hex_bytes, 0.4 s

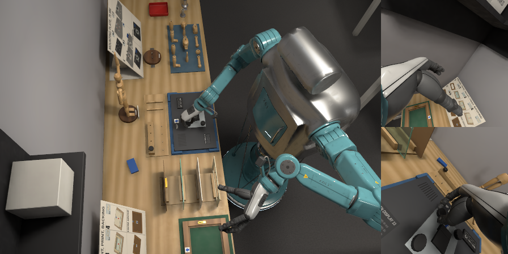R 29 1535 780, 1 100 0, -96 1 -29, 7, tips 10 30 125, 26 59 126, 7 45 69. L 119 982 224, -87 49 4, -1 -11 99, 96, tips 15 12 123, 21 -106 124, 4 -106 125. Base. Camera 1591, 2 90 44, 100 -3 0

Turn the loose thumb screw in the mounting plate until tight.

7FA8037FF7F87F67FAFFF8298087EE7D180880B800800800800800800800800800000800800800800800800800800800800800800
